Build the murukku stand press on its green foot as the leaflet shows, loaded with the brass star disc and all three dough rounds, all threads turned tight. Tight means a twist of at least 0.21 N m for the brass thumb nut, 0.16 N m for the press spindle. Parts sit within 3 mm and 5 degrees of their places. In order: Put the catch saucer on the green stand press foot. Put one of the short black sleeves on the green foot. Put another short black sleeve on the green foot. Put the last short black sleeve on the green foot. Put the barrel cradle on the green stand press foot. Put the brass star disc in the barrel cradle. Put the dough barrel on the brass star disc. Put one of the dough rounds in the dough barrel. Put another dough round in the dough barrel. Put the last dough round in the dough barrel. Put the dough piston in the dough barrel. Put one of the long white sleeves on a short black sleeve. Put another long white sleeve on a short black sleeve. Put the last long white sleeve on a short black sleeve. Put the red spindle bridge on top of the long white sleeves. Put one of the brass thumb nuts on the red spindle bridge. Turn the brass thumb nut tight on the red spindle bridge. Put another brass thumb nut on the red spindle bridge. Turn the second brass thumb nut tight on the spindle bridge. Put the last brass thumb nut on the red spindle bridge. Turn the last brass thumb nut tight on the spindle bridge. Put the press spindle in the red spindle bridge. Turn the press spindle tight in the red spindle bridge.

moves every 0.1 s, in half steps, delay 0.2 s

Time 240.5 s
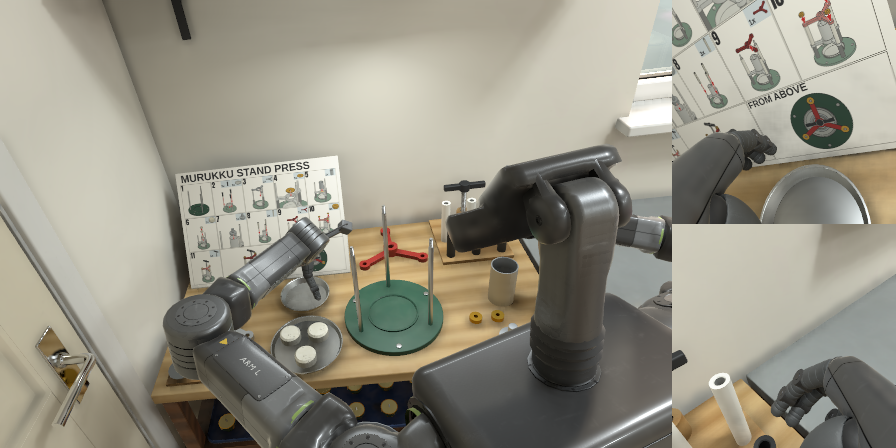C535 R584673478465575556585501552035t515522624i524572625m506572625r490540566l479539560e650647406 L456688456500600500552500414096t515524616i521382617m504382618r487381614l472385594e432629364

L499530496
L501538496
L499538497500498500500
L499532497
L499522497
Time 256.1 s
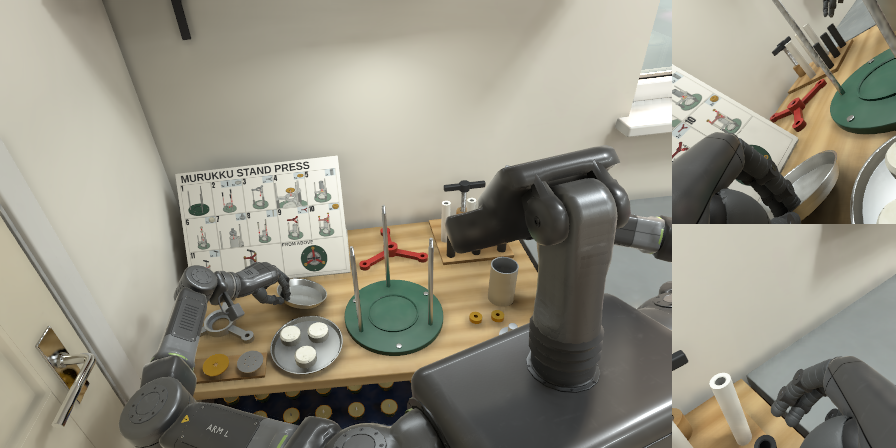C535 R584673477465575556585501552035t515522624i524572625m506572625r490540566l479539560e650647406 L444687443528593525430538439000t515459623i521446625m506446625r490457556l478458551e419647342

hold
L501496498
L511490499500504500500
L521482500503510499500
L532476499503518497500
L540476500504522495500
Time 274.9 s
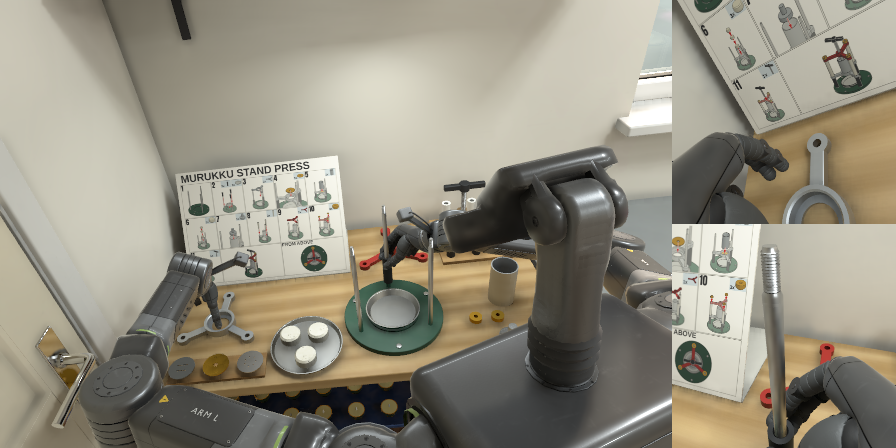C535 R507680456440580499497499600014t515532624i524560625m506563625r490543556l478542551e614660421 L404687438501600500543500410086t515504625i524403626m506402626r490460566l479461559e415628337

hold
Rt500509498i499496499
hold
hold
Rt500504499i500498500m500498500
Rt500500499i501500500m500499500
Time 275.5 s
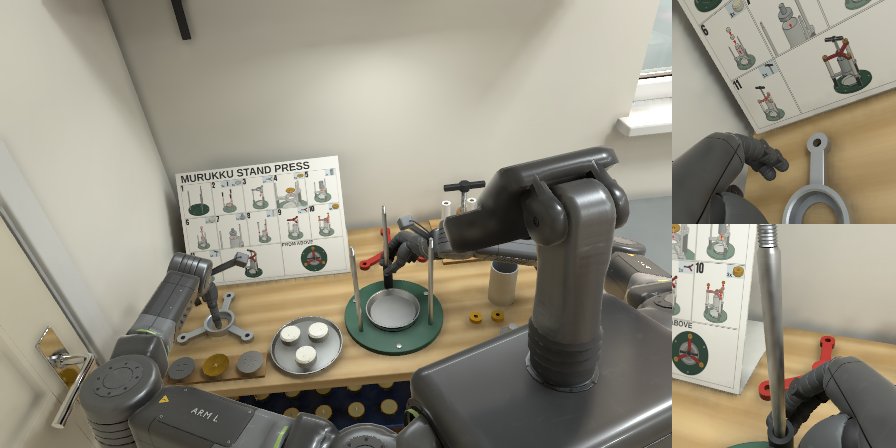C535 R507683456440580499497499600015t516532624i524560626m506563625r490543556l478542551e614661421 L404687438501600500543499410086t515504625i524403626m506402626r490460566l479461559e415628337

Rt500499500i500501500m500501500
Rt500499500i500502500m500502500
Rt500498500i499503500m500503500
Rt500497500i500503500m500503500
Rt500494500i500508500m500505500r500500503l500499503
Ri500507500r500499504
Rr500498507l501498506
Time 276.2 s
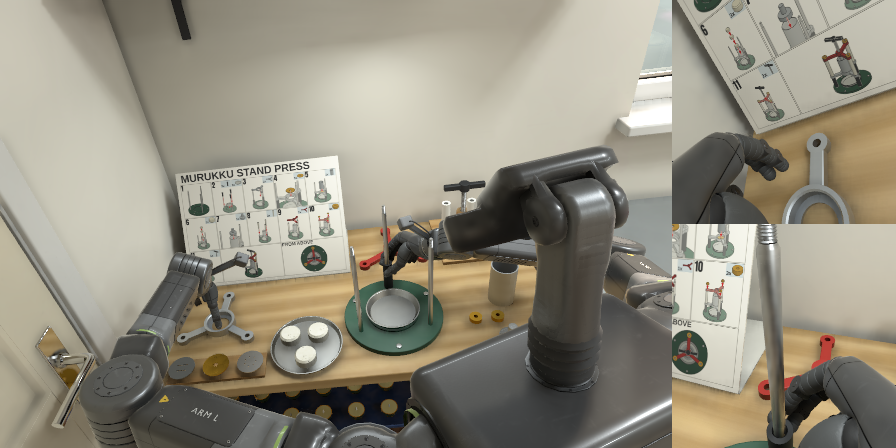C535 R507683456440580499497499600024t516527624i524565626m506568625r490543557l478542552e614661421 L404687438501600500543499410086t515504625i524403626m506402626r490460566l479461559e415628337

Rl500499503
Rm501500500r500501503l500500503
Rr500500502l500500502
Rr500500502
hold
Rr500499501l500500501
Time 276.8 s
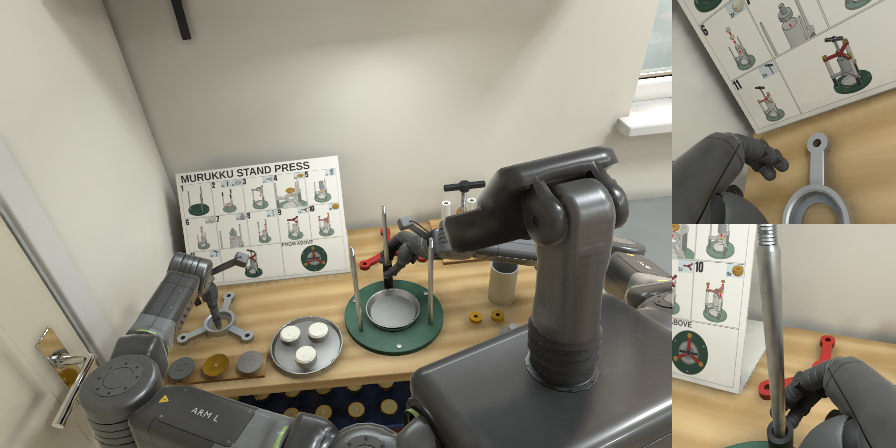C535 R507683456440580499497499600030t515524624i524570626m507570625r490541565l478540558e614661421 L404687438501600500543499410086t515504625i524403626m506402626r490460566l479461559e415628337

R504494499t500497500i500503500m500502500r500499501
R517476499
R532456499l501499501
R538440499500502500500
R538434499500506500500e523464507
R551442503501518503500
R571460507501530503500
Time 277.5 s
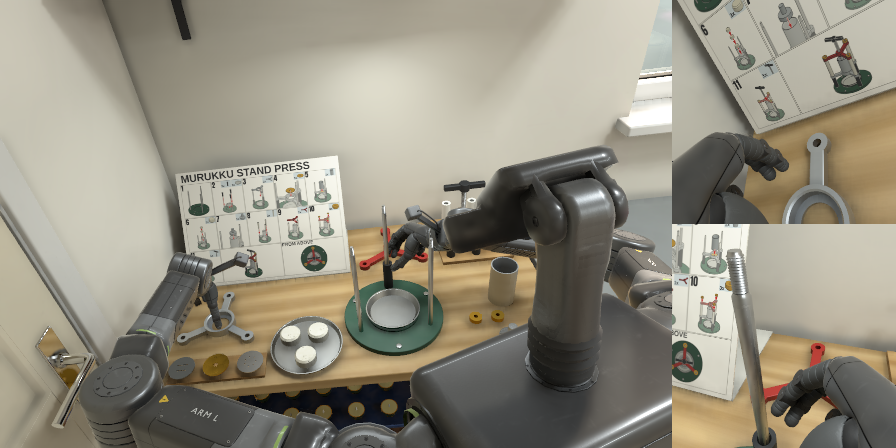C535 R513674456440580500499499600036t515522624i524573626m507572625r490540566l479539560e619656422 L404687438501600500543499410086t515504625i524403626m506402626r490460566l479461559e415628337

R592474514499538504500
R605480520499538504500
R609486526499538504500e565484474
R609492532501540503500e563482472
R605502539501540503500e555488471
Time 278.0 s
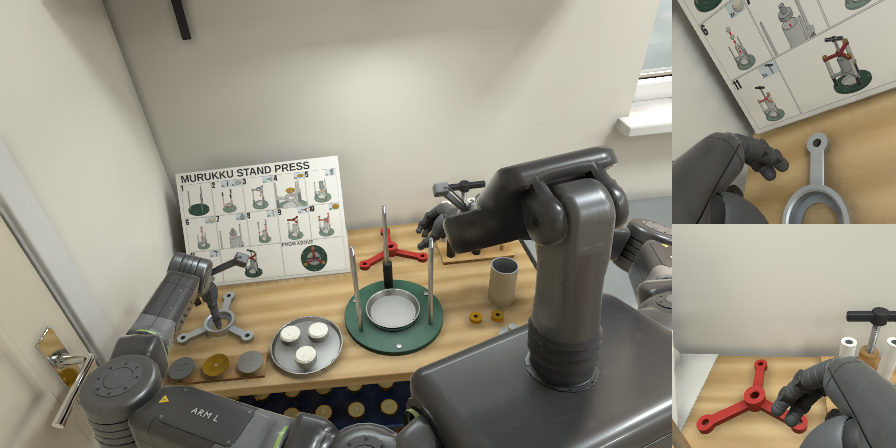C535 R534665461440578517527499596036t515522624i524573626m507572625r490540566l479539560e633652417 L404687438501600500543499410086t515504625i524403626m506402626r490460566l479461559e415628337

R601514544501540503500e547494471
R596526549501538503500e540500473
R586532548501536503500e531502476
R567532540501530503500
R548524528501522503500
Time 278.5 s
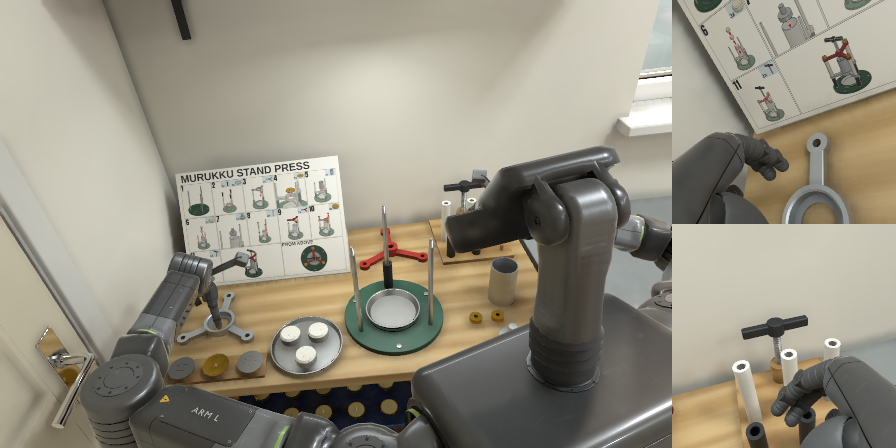C535 R562669474449576539561500580036t515522624i524573626m507572625r490540566l479539560e645650410 L404687438500600500543499410086t515504625i524403626m506402626r490460566l479461559e415628337

R527514515500512500500
hold
hold
hold
R501498498
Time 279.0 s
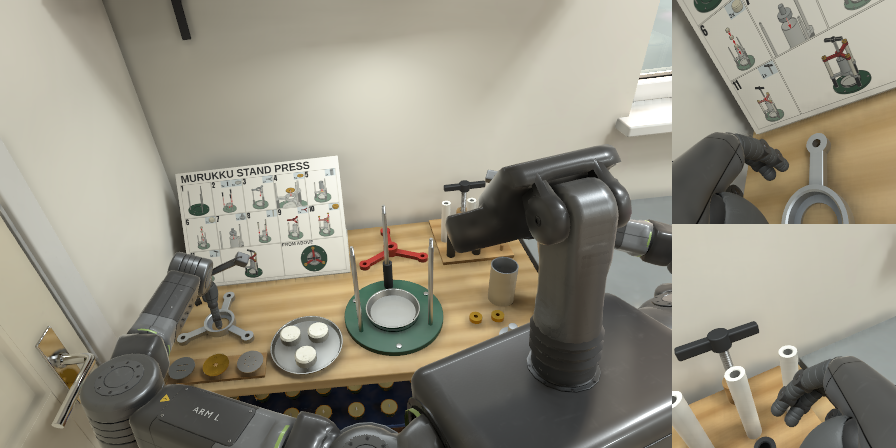C535 R569673478452576545568500573036t515522624i524573626m507572625r490540566l479539560e646651408 L404687438500600500543499410086t515504625i524403626m506402626r490460566l479461559e415628337

hold
R499498497
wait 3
R496512505
R493526510
R490536512
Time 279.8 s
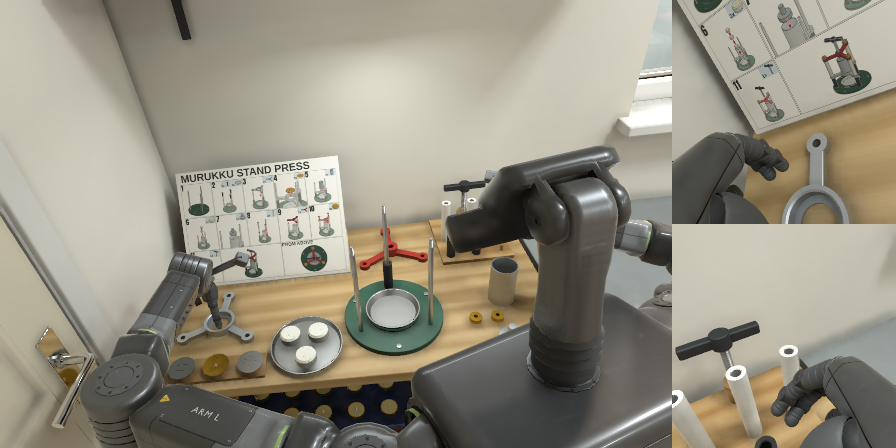C535 R568673478452576545568500573036t515522624i524573626m507572625r490540566l479539560e645652408 L404687438500600500543499410086t515504625i524403626m506402626r490460566l479461559e415628337

R491536510t500503500i500496500m500497500
R491530508t500505499i499497499m500498499
R494522505502502501500t501518496i499491498m499492498r500501498l500500498
R497510501t500501500i500499500m500499500r499500500l500500499
Rt501510498i500494499m500495499r500500499l500500499
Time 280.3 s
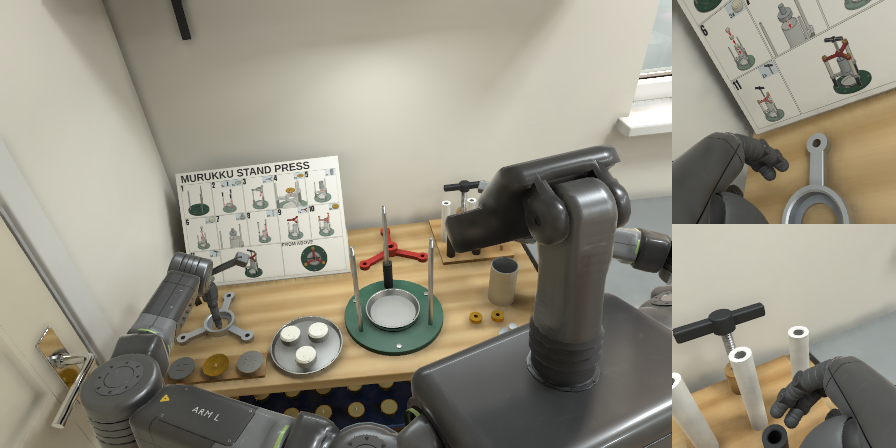C535 R566682481453576545569500573024t516529623i523568625m506568624r490540566l479539559e643656409 L404687438500600500543499410086t515504625i524403626m506402626r490460566l479461559e415628337

Rt499492502i500502501m500502501r500500501l500500501
Rt499497502i500500501m500499501
Rt499494501i500498501m500502501
Rt500498500i500496500
Rt500502500i500499500m500499500
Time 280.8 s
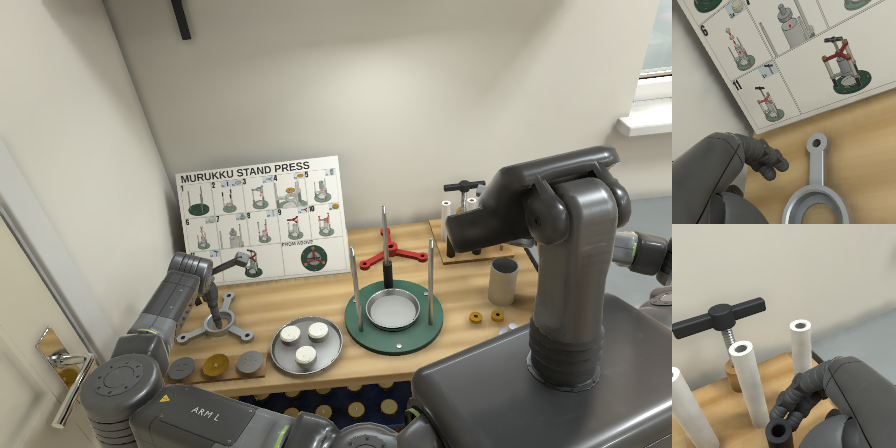C535 R566683482453575546569500572024t515528624i523566625m506567625r490540566l479539559e643656409 L404687438500600500543499410086t515504625i524403626m506402626r490460566l479461559e415628337

Rt502519495i499493497m500491497r500500499l500500499
Rt500502500i500498500m500498500r500500501l501500500
Rt500498500r500500501
Rt501514495i499493498m499492497r500500499l500500499
Rt504533486i498484494m499484493r500500497l500500497
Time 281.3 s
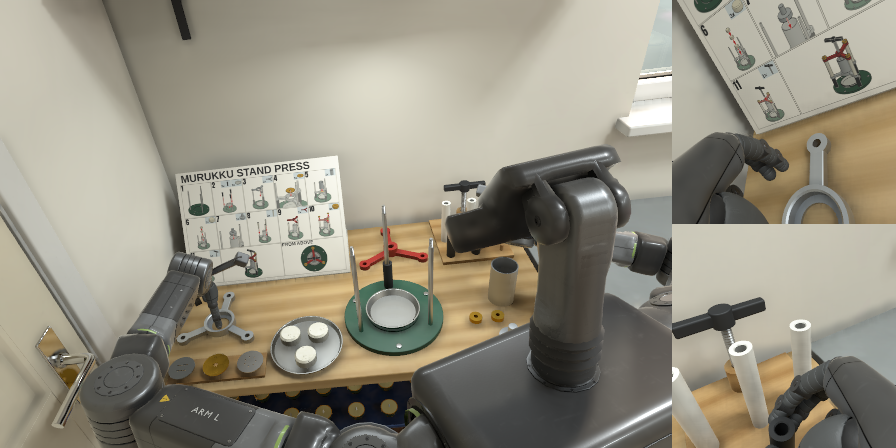C535 R566683482453575546569500572016t515532624i523562625m506565625r490540566l479539559e643656409 L404687438500600500543499410086t515504625i524403626m506402626r490460566l479461559e415628337

Rt505539480i497481492m499481491
Rt504535482r500500497l501501497
Rt504532484r500500497
Rt503528486i498484493m500483492r500500497l501501498
Rt502525489i498486495m500486494r500500497l500500498
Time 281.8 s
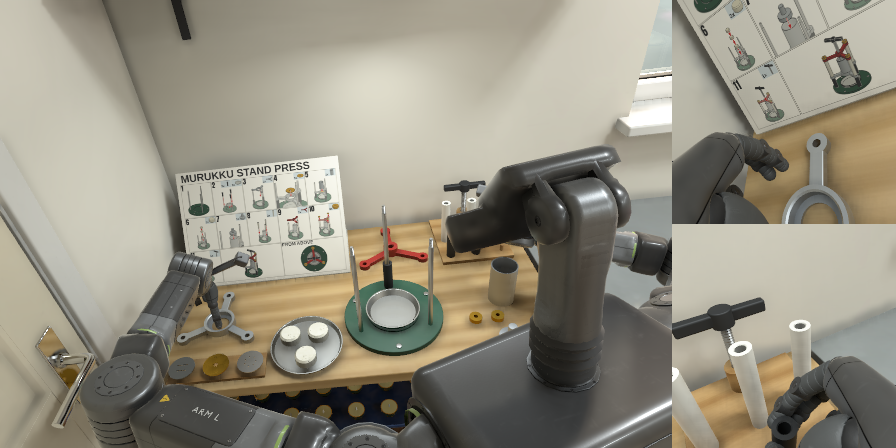C535 R566683482453575546569499572010t516536623i523560625m505564624r490540562l479540556e643656409 L404687438500600500543499410086t515504625i524403626m506402626r490460566l479461559e415628337

Rt501521492i498489496m500488496l500500498
Rt501517494i498491497m501490497r500501497l500500498
R501486498t500514495i499492497m501491497l500501498
R501466498t500512496i499494498m500492497
R498442499t500511496r499501498l500501499e500476513
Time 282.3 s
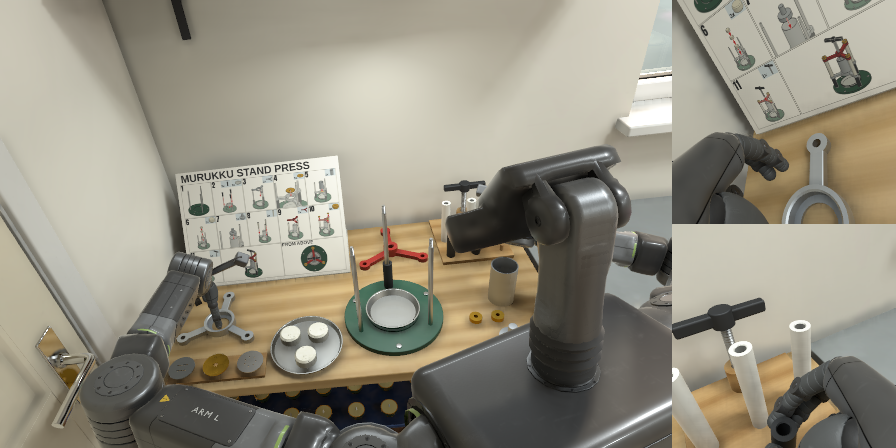C535 R566682481453575545569500572012t515535623i523560625m506564625r491541558l479540552e643656409 L404687438500600500543499410086t515504625i524403626m506402626r490460566l479461559e415628337

R497426497500498500500i499495498
R485420487498492499500t501514496i499494498r499501499l500501499
R465424470498484499500t501517494i499492497m500490496r500502499
R447432454498476499500t501519493m500489495
R437434447499472497500t501519493i498491497m500488495
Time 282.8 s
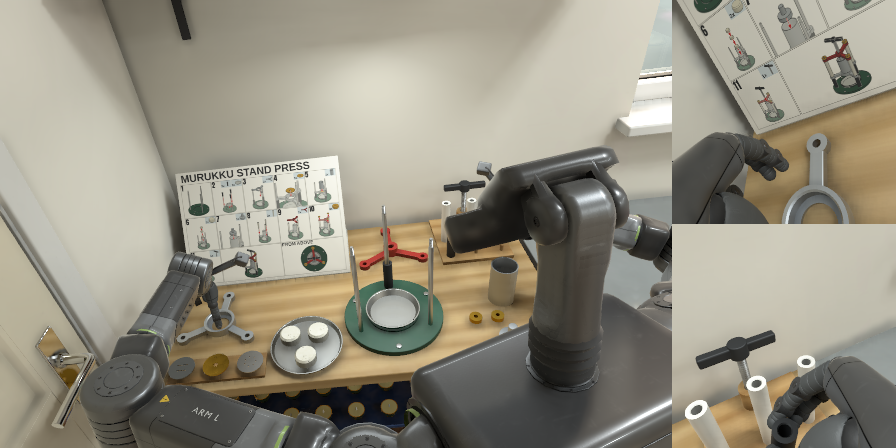C535 R562665479450576542565500576012t515534623i523559625m506564625r490542556l478542551e641650412 L404687438500600500543500410086t515504625i524403626m506402626r490460566l479461559e415628337

R430432443499470497500e469478526
R430434443499468497500e464474529
R431434441499468497500e459474529
R430432443499466497500t501518494i499492498m500489496
R430430443501468498500
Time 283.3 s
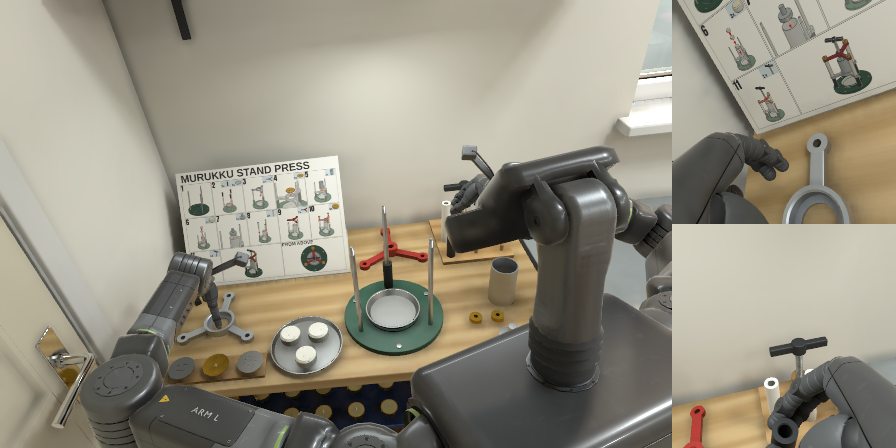C535 R542647462442578525540500592012t515534623i523559625m506563625r490543556l478542551e633645419 L404688438500600500543499410086t515504625i524403626m506402626r490460566l479461559e415628337

R430434443499468497500t501516494i499493497m500490496
R426436441499470497500t501514495i499494497m500491496
R426440443499474497500t500512496i499495498m500493497e431464527
R420448440501476498500t500511496i499496499m500492497e424462522
R418456439501480498500t501513496i499495499m499491497e417464518
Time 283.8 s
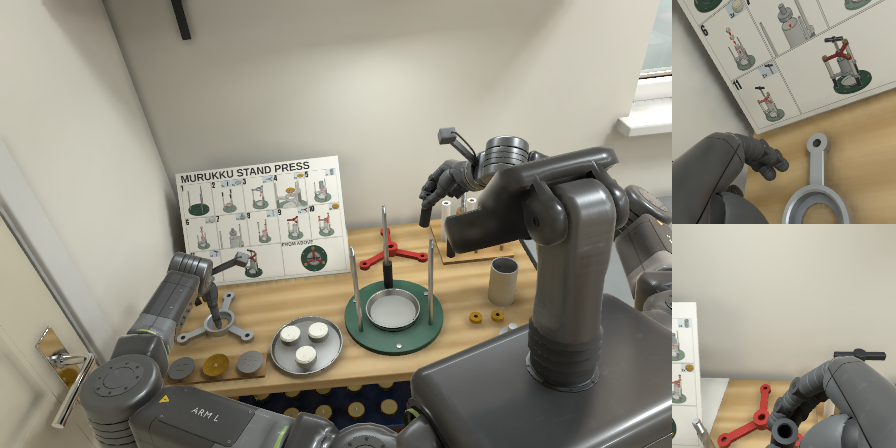C535 R525632449440579510516500599012t515534624i523559624m507563625r490543556l478542551e616637427 L404687438500600500543499410086t515504625i524403626m506402626r490460566l479461559e415628337

R415460436500484500500i499494498e407468515
R415466436500488500500t501514495e407466509
R415470436500488500500e415456503
R417472438500490500500t500513496i499495499e424442495
R426480443500492500500e429456493
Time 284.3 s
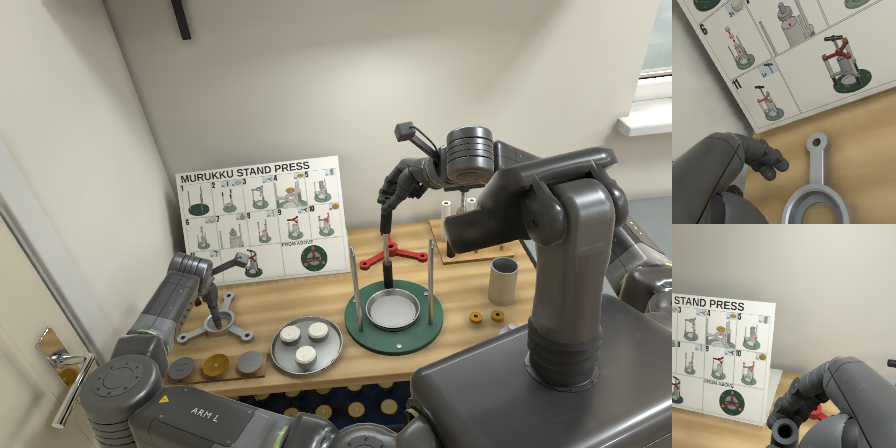C535 R502623432440580502502499600012t515534623i523559625m506563625r490543556l478542551e594626430 L404687438501600500543499410086t515504625i524403626m506402626r490460566l479461559e415628337

R441482454500494500500e440474492
R465490472500496500500t500512496m500492496e460490494
R487492488t500511497i500496498m500493497e484494497
Rt500510497
Ri499497498
